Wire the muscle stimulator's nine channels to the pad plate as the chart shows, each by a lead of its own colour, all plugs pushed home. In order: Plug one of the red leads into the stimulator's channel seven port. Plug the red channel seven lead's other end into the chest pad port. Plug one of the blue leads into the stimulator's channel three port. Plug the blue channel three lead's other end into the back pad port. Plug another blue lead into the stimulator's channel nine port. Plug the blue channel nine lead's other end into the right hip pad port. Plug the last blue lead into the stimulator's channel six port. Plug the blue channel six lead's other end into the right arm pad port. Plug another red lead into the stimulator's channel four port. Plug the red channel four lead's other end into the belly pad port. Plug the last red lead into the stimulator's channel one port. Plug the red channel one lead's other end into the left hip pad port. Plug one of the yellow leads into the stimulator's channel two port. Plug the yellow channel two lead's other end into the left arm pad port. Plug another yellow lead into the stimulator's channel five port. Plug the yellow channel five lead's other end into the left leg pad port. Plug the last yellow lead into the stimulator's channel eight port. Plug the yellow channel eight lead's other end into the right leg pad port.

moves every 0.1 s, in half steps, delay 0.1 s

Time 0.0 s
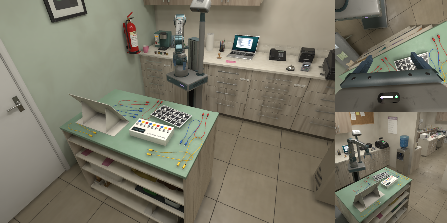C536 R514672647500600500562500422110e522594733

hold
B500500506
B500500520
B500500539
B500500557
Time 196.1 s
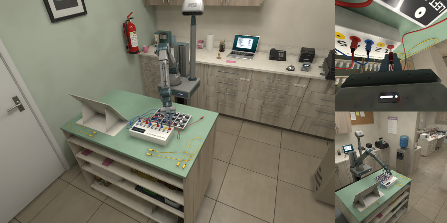C536 R488727520505577436600500508011e484624624

R500512500
R500516500
R500522500
R500526500
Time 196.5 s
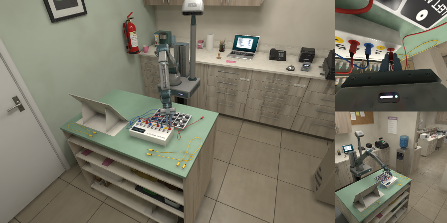C536 R488729520505576435600500508011e483626623

R500526500
R500528500
R500522500
R500508500
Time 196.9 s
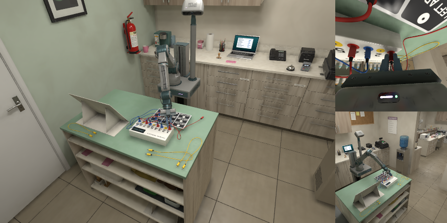C536 R488732520505575434600500508011e483627622

R500502500
R500498500
R500496500
hold
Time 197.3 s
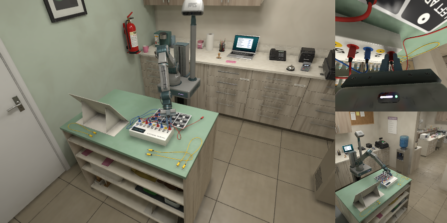C536 R488732520505576436600500508011e483626622

hold
R499496502500500500510
hold
R499498502
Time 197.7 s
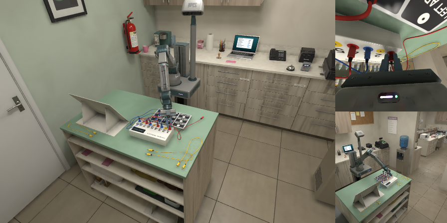C536 R488731520505577436600500508021e483626623

hold
R500488508
R497462524
R496432543505502497500
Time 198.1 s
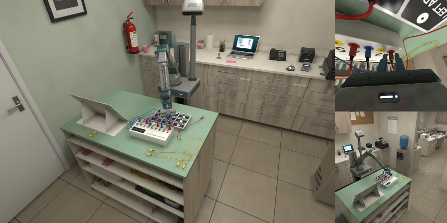C536 R488728522505577436600500508021e483624625

R495414555513504491500
R496408557523508484500
R498410560536512477500
R511424557543514473500
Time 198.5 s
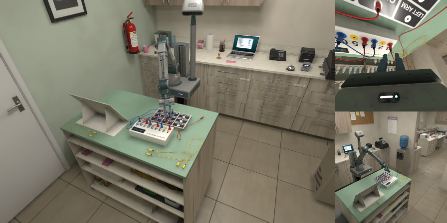C536 R487711533510584447599489502021e484612638

R531450552547516474500
R554482544549516474500
R575510538548516476500
R587528537550518477500e529528456
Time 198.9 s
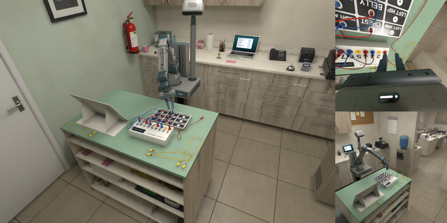C536 R497705542522594473595473485021e487612638

R594538537550518479500
R596540535549518481500
R597542533550518483500
R591540532552518485500
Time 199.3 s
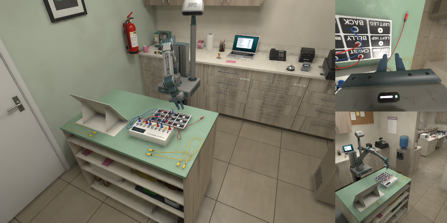C536 R516713549534594502588469463021e493619627

R581538529552516485500
R573540527551516487500
R570546526551516489500
R573560527550514491500
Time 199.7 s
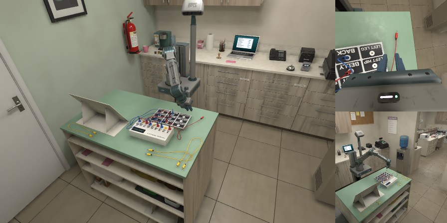C536 R532721554544585530580479443021e497632616

R579576528550514491500
R576582525548512493500
R562578522545510496500
R539556515532508497500
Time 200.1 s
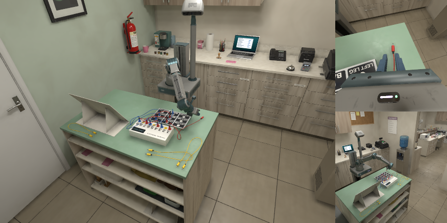C536 R546736559551569552574496433021e502652604

R517528507517504499500
R504506501
hold
hold
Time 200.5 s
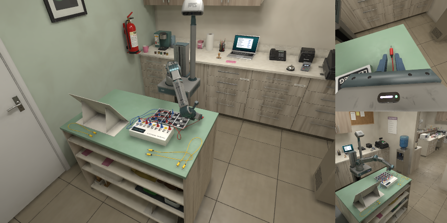C536 R549740560552564556573501431021e503658602

hold
R513508514
R525520528500502500500
R531526531
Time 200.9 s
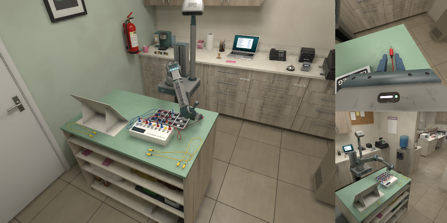C536 R551742562553564556572501431021e504657602

R525526524
R513526514
R506528508
R501518502
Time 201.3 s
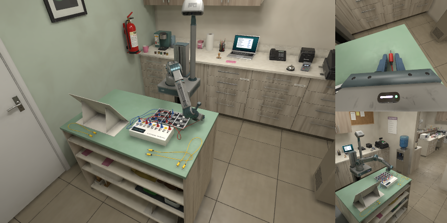C536 R555747566553564556572501431021e505658602

hold
hold
R500504500500500500479
hold
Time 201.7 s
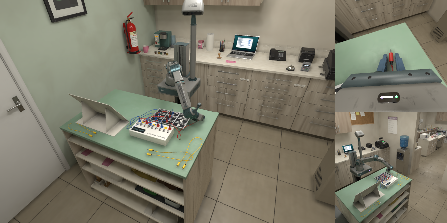C536 R555748566553564555572500431012e505658602

hold
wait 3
R486468498
R471434492498500501500
R460416489484498500500
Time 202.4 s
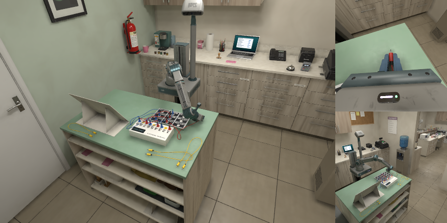C536 R554744565553564555572500431011e504654603

R455426489471492500500
R454438487458488501500
R450444486449486502500
R446446485445484503500
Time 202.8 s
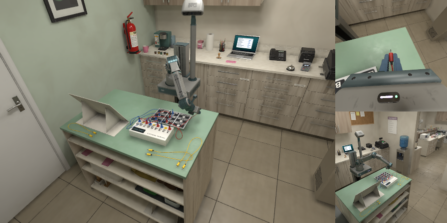C536 R544730563550575543576486436011e499636613

R442442484445482505500
R441442481446480508500
R439442481445480510500
R438442483447480512500
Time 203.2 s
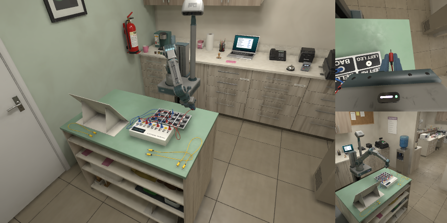C536 R533719560543589517584468455011e495620627

R440444483449480513500
R445454482448478515500
R450468484448480516500
R456486486449480519500
